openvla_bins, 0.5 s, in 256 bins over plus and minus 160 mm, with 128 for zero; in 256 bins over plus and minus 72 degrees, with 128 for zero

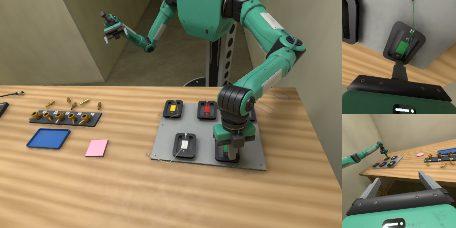R -307 -430 990, 37 76 -54, -90 43 -2, 110. L 199 135 563, 15 82 55, 99 -16 -2, 0. Camera 586, -13 -66 -74

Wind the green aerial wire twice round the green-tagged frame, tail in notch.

128 129 128 128 128 128 255 119 131 128 128 128 128 0
